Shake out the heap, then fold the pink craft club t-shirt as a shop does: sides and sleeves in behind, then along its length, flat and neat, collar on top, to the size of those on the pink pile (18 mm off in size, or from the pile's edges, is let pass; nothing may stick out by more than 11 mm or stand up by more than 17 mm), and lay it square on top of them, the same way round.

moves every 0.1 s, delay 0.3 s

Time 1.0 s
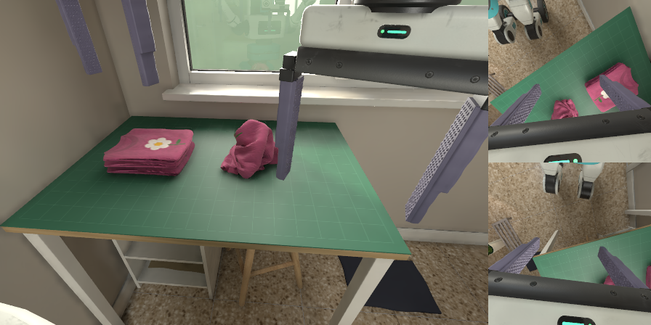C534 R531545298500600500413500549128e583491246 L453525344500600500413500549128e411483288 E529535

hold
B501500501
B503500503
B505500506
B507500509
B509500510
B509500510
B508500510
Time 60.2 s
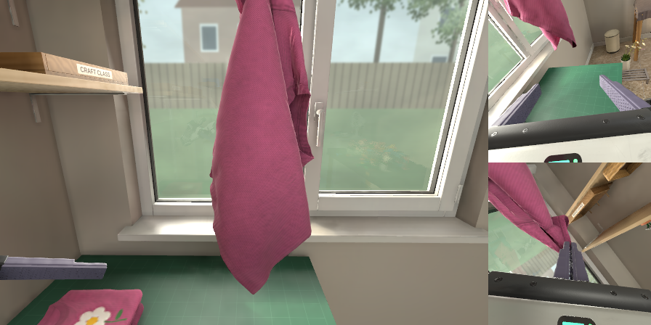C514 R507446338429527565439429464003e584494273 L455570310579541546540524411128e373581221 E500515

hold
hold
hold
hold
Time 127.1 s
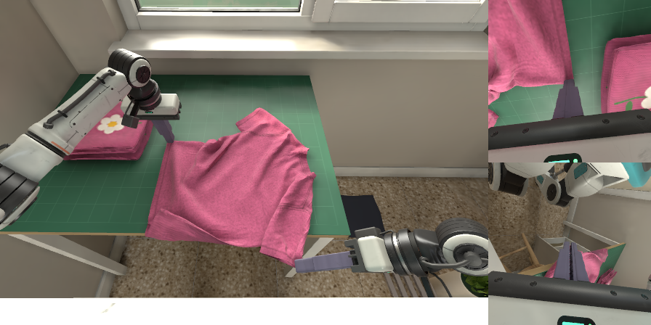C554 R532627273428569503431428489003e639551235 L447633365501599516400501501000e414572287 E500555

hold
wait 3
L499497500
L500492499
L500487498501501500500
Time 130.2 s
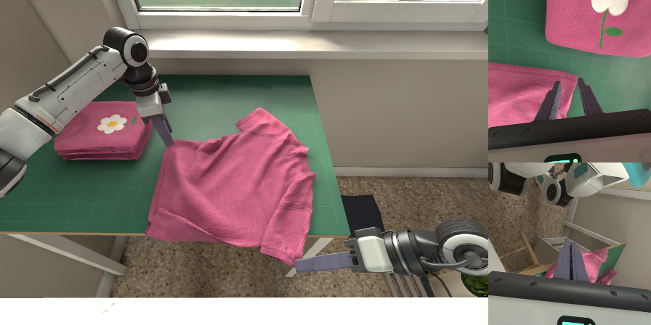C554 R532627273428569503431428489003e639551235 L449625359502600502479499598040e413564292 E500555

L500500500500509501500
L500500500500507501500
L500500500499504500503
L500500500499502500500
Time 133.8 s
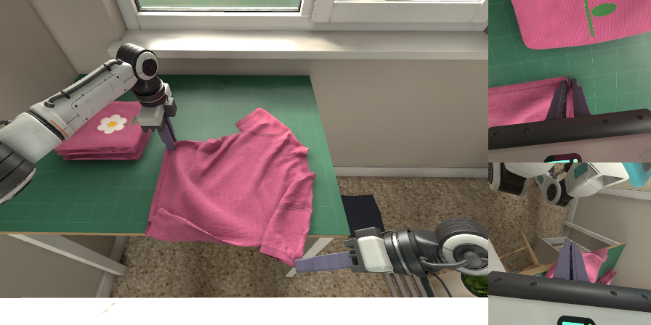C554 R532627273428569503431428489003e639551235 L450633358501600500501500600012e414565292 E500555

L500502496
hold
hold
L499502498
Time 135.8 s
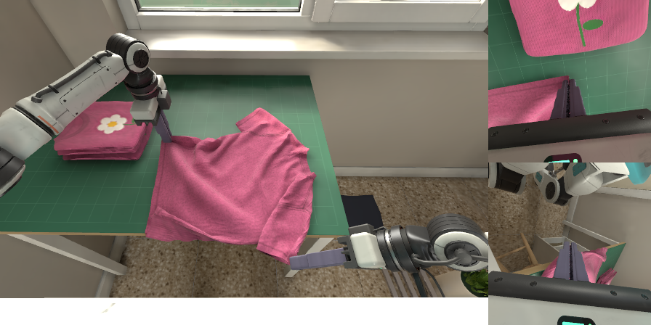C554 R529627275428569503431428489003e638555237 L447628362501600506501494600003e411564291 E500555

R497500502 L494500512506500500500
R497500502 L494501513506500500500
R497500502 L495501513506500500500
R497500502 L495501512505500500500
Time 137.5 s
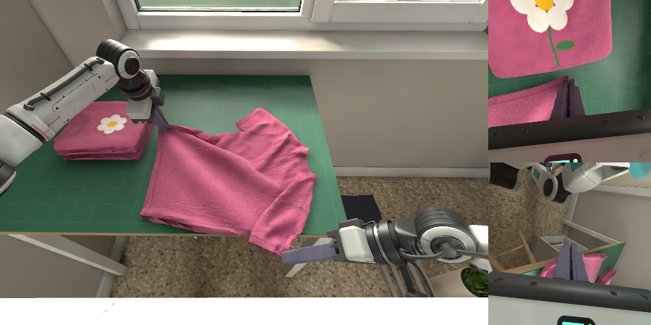C554 R525627277428569503431428489003e636559239 L442629374501597525501475597003e409565289 E500555

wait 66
R502500500 L500500500
R505500500
R509500499 L500500499
R511500499 L501501499
R513500499 L501501499
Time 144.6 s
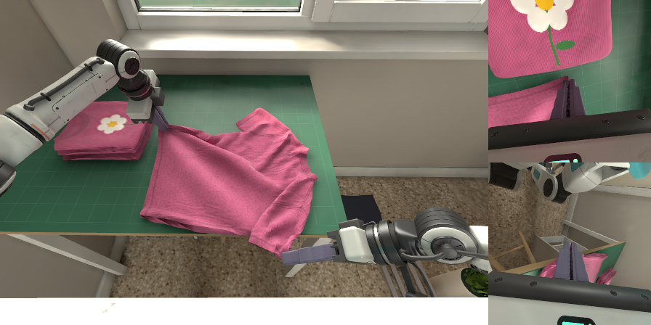C554 R526627277428569503431428489003e636558238 L442629374501597525501475597003e409565289 E500555

R514501499 L501501499
R514501498 L501501498
R513500498
R513500499 L500501499
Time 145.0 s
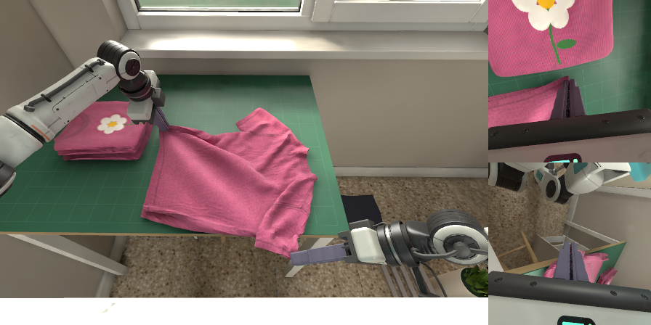C554 R531627276428569503431428489003e638553236 L442629373501597525501475597003e409565289 E500555

R514500499 L500501499
R514500499 L501501499
R512500498 L501501499
R509500499
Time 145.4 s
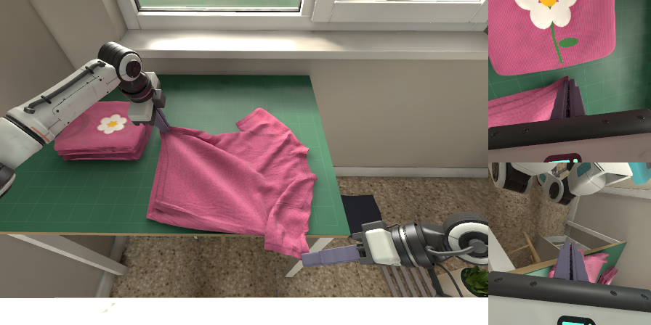C554 R537627276428569503431428489003e640548234 L443630372501597525501475597003e409565289 E500555

R507500499
L500500500
hold
hold
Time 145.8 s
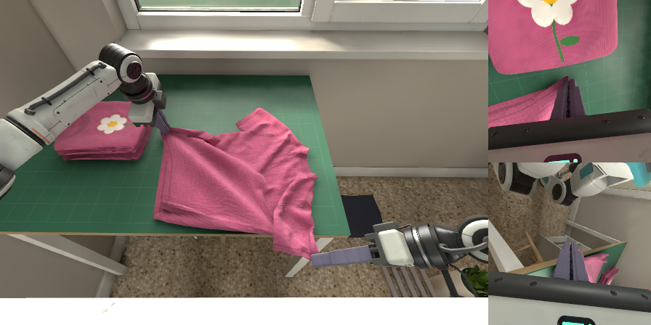C554 R541627276428569503431428489003e641544232 L443630372501597525501475597003e408566288 E500555

hold
hold
R500500500500500500537 L499500501500500500537
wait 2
L500500500
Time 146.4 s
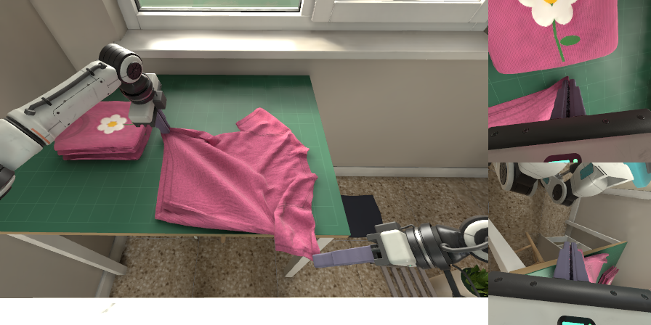C554 R541627276428569503431428489003e641544232 L443630372501597524501476597003e409566288 E500555

hold
hold
R500500500
hold
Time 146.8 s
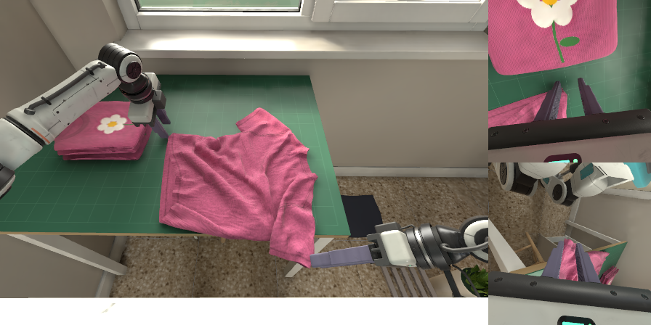C554 R541627275428569503431428490040e641544232 L443630372501597525501475597040e408566288 E500555

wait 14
Re500503497
hold
Re499507494
hold
Re499508492
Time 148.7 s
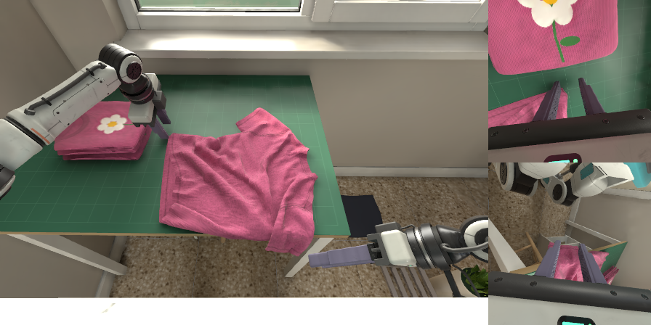C554 R541627275428569503431428490040e641544231 L443630372501597525501475597040e408566288 E500555

Re499508492
Re498510491
Re497513489
Re496516487
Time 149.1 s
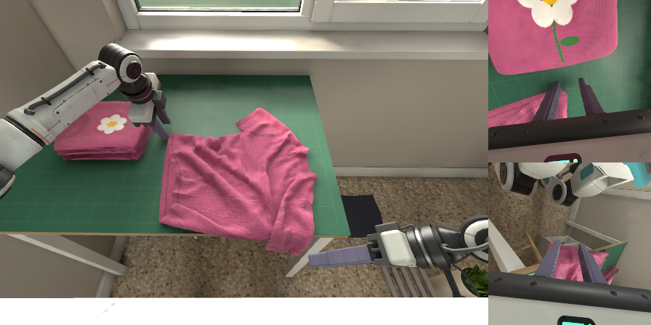C554 R541627276428569503431428489040e640547229 L443630372501597525501475597040e408566288 E500555

Re495519484
Re492523481
Re489527479
Re485531478
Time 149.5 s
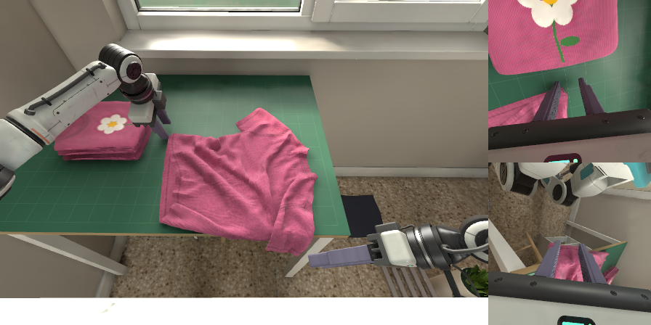C554 R541627275428569503431428489040e639554222 L443630372501597525501475597040e408566288 E500555

Re484530479
Re488520487
hold
hold
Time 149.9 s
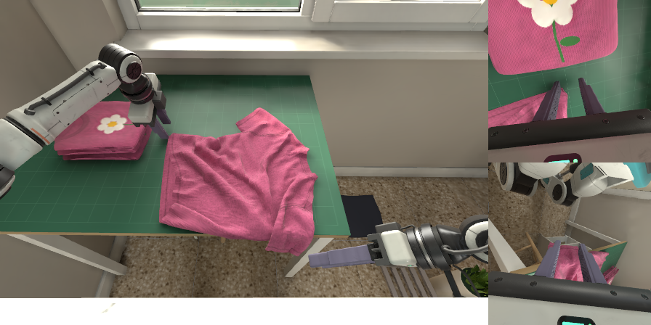C554 R541627275428569503431428490040e633567213 L443630372501597525501475597040e408566288 E500555

R502497502498502500500 L500498500
R505494504495504500500 L500496500
R509491506492507500500 L500494500
R511488510491510500500 L500492500
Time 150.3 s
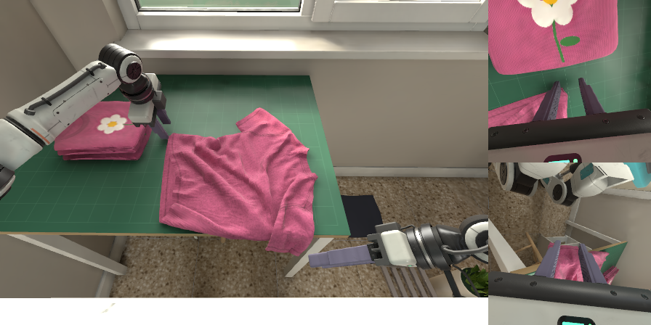C554 R541627276428569503431428490040e632568212 L443630372501597525501475597040e408566288 E500555

R509487512489512497500 L500490500
R505487513489513493500 L500489500
R500487513491512489500e506495524 L500490500
R496489511494512486500e499506528 L500492500
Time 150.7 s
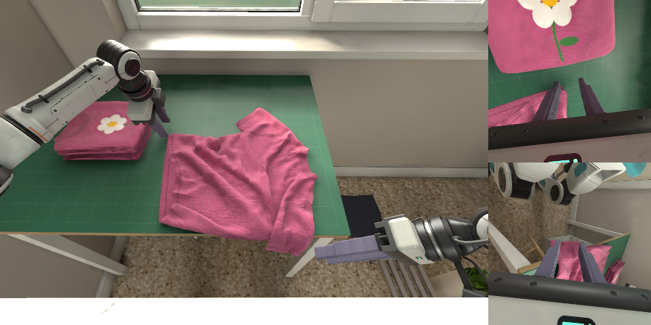C554 R545623279429570503430429507040e634565215 L443627372501597525501475597040e408564289 E500555

R494490511495512484500e491519535 L500493500
R491491511495511484500 L500494500499502501500
R489491511495511484500 L500496500498503501500
R488491510495511484500 L501497500498504500500
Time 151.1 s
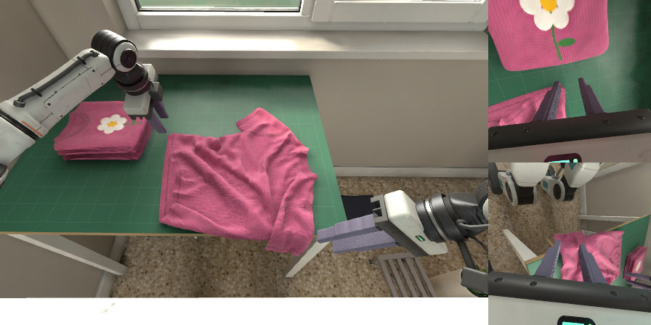C554 R545618284443582506422444529040e634567227 L443623372501597525501475597040e407563289 E500555

R486491510495511483500 L501497499498504500500
R485492510494512482500 L501496499498504500500
R484493509494512481500e448506567 L501496499498504501500
R483494510494516482500e458484565 L502495499498504501500
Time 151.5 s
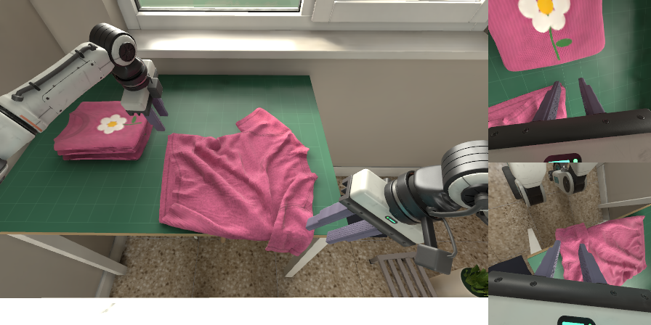C554 R540614288466594507417467545040e619582252 L443621372501597522506478597040e408562290 E500555

R482496511494522484500e467468559 L503495499498505501500
R481498512496528490500e475467544 L504495499497506501500
R479499511498532496500e483472530 L504495499497506501500
R478500510500534500500e488477521 L505495498497506500500
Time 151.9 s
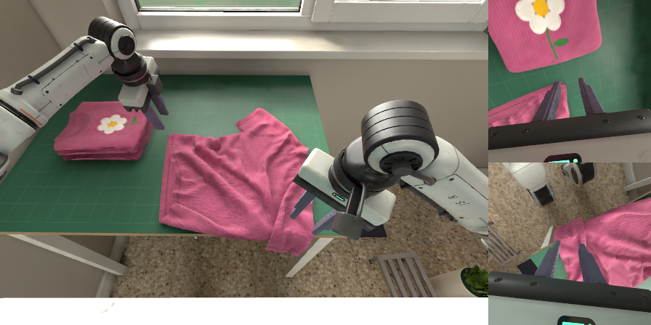C554 R533611293494600502424494565040e600577280 L444619371502598519512481597040e410560292 E500555

R478500511500535501500e489477518 L505496498497506500500
R478500511500535501500e489476517 L506496498498506501500
R478500511501535501500e488473517 L506496498498506501500
R478499510501534501500e488474515 L507496498497506501500
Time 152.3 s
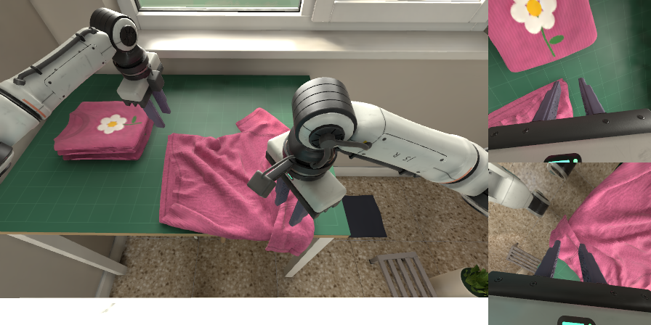C554 R524611298501600500463500593040e593566291 L446617371502599515521485597040e412558294 E500555

R478499511500534501500e484482512 L507497498497506501500
R478500512500535501500e481494508 L508497498497506501500
R478501512500535501500e480499506 L508497498497506501500
R478501513501534501500e480498505 L508498497497506501500
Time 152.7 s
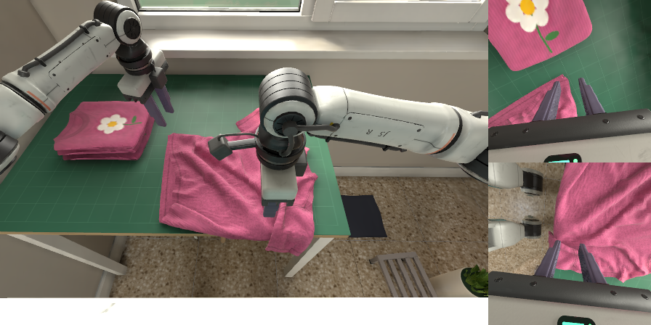C554 R514611302501600500514499599040e586555298 L449616370502599511530489595040e415556296 E500555

R478503513501534500500 L509499497497506501500
R478504513500534500500 L509498498498506500500
R480504513500532501503 L509498498498506500503
R482504513501529501500 L508499498497505501500
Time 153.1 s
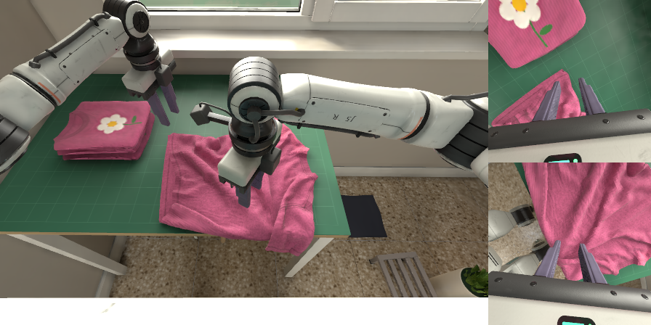C554 R505612308500600500562500579040e577555300 L452615369501600506539494592040e419554298 E500555

R484504511501526500500 L508500498497504501500
R486504509501521500500 L507500498498504500500
R488503507501517500503 L506499499499503500500
R491502505500513500500 L504499499499502501500
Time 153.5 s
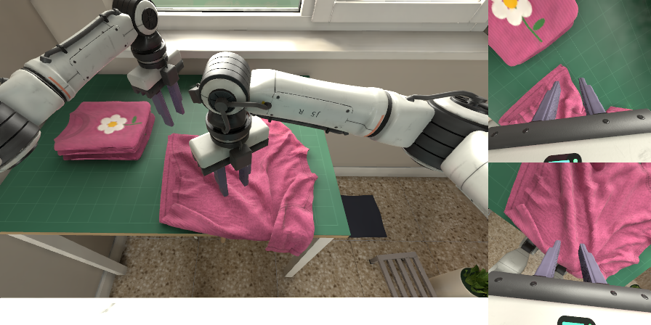C554 R497613313500600500588500547040e570557301 L455614368501600502546497589043e422554299 E500555

R494501504500509501500 L503500499
R497501503500505501500 L502500500500501500500
L501500500
hold
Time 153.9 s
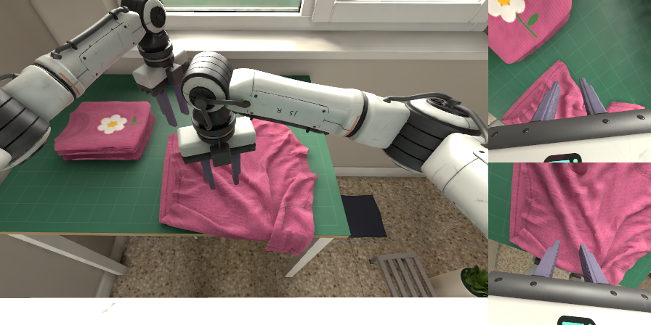C554 R492615316501600500598499520043e564558300 L458614367500600500550500587043e426553300 E500555

R500500500
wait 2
B500500499
B500500491
B500500478
R501500500500501500500 B500500463
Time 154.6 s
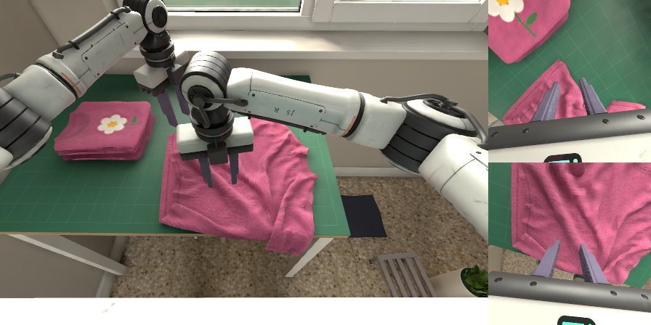C554 R491615317500600500599500517043e564558300 L459614367500600500551500586043e426553300 E500555

L502500500 B500500450
R501500500 B500500439
B500500432
L501500501 B500500428
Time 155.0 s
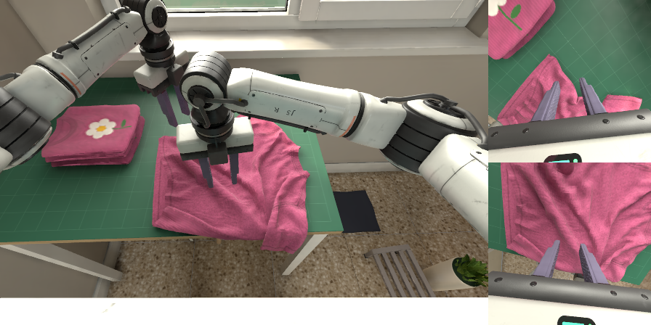C554 R491615317500600500599500516043e566558299 L459614367501600500551500586043e428553302 E500555

R500500500 B500500428
B500500431
B500500437
B500500446
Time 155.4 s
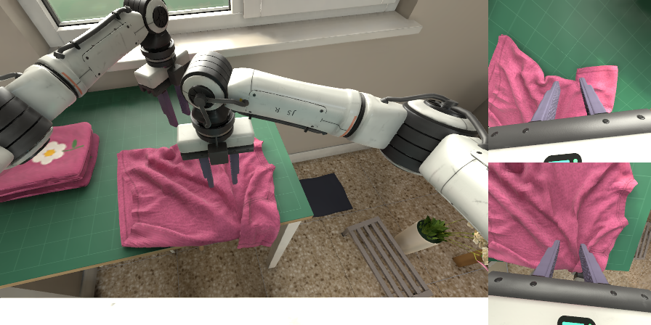C554 R491615317500600500599500516043e566558299 L459614367500600500551500586043e429553302 E500555

B500500457
L499500499 B500500471
L498500499 B500500486
R498500500 L497500499
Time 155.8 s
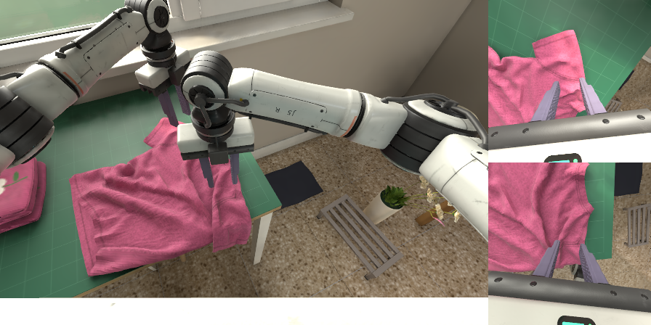C554 R491615317500600500599500516043e565558299 L459614367500600500551500586043e427553301 E500555

hold
hold
R501500500
hold
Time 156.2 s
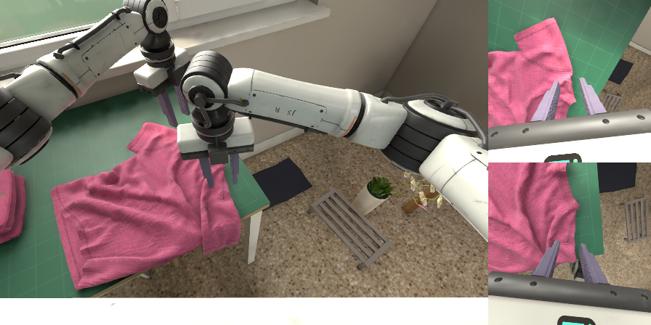C554 R491615317500600500599500516043e564558300 L458614367500600500551500586043e425553300 E500555

hold
R500507499500500500505 L499508501500499500500
R501516497500499500514 L498517501500498500497
R502522496 L498524502500498500500
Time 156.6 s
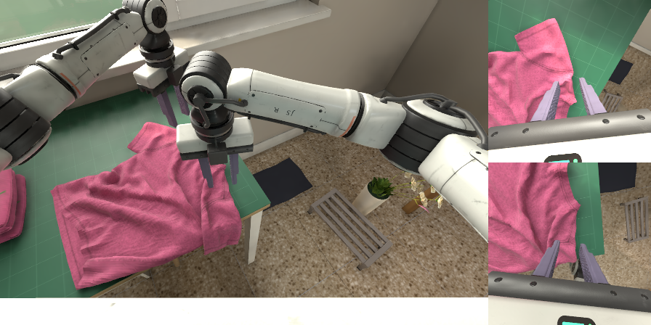C554 R491615317500600500599500516043e564558300 L458614367500600500551500586043e425553300 E500555

R502524496500499500519 L498526502500498500500
R502522496500499500500 L498524502500498500500
R501519497500499500500 L498519502501498501500
R501510499 L499511501501498501500
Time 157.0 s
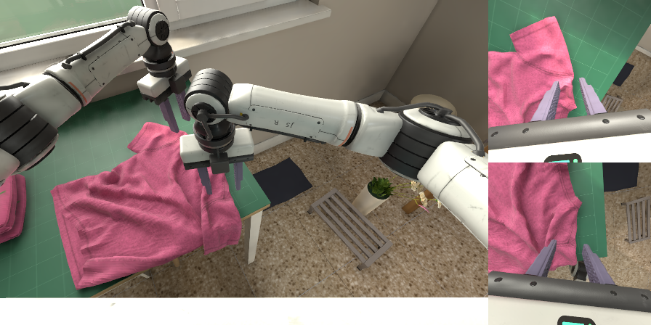C554 R492623315500600500598500517062e565562299 L458623368501600500548500588040e427556299 E500555

R500503499 L500503501500499500500
hold
hold
R500503500 L500503500
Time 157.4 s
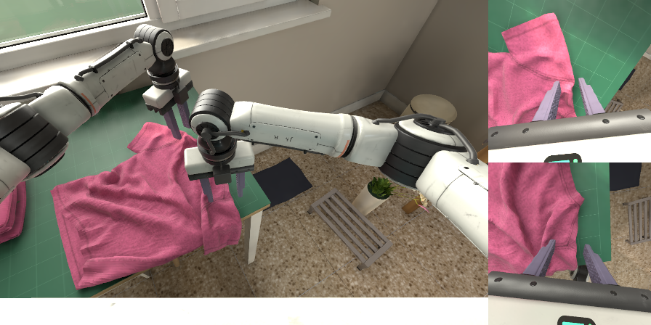C554 R492628315500600500598500518062e565564298 L457629368500600500546500589040e429558299 E500555

R500506500 L500506500
R500508500 L500508500
R500509500 L500509500
R500508500 L500509499
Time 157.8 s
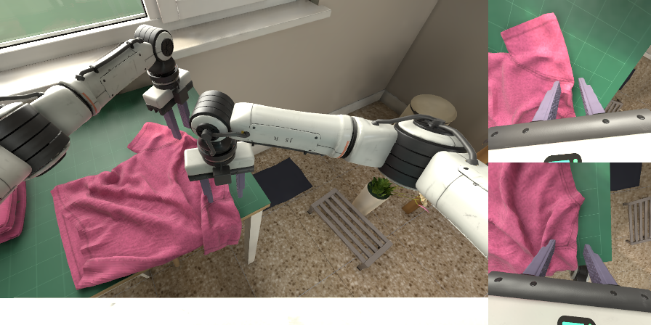C554 R492630314500600500598500518062e565565298 L457630368500600500546500589040e429559299 E500555

R500506500 L500507500
R500504500 L500504500
hold
hold
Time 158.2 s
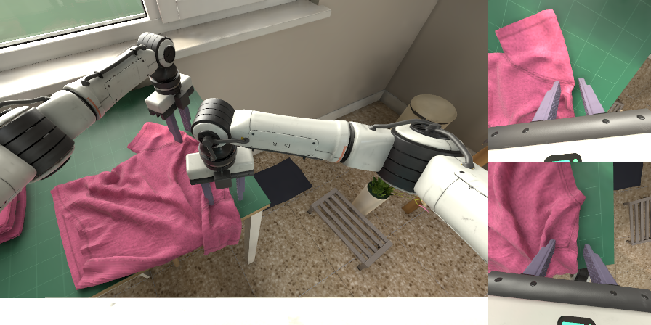C554 R492633314500600500598500518061e565566297 L457633368500600500546500589040e430560299 E500555

R501502500
R502501501500500500493
R504501501
R505502501500500499487
R506501501
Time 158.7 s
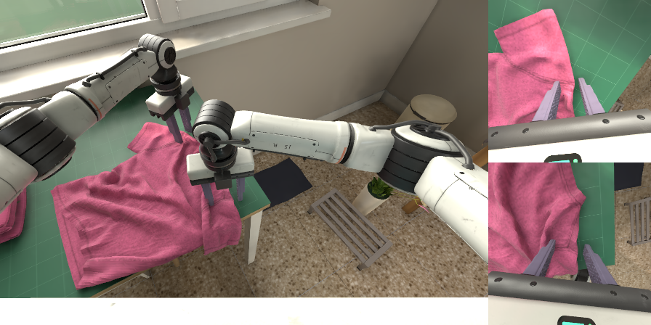C554 R492633315500600500598500518062e565566297 L457633368500600500546500589040e430560299 E500555

R507501501500500499494
R507502501
R506502501500500499495
R506501501
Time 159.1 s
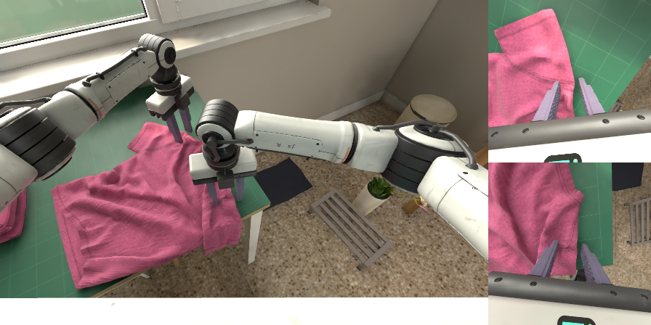C554 R493633315499600500598500519049e567566297 L457633368500600500546500589040e430560299 E500555

R506501502500500499497
R505502501
R504502501
hold
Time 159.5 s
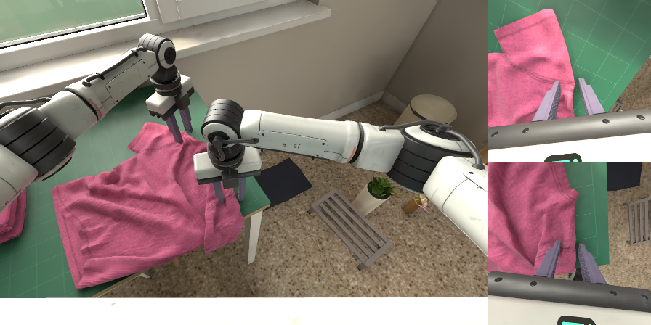C554 R496633315500600500598500519039e569566297 L457633368500600500546500589040e430560299 E500555

hold
hold
hold
hold
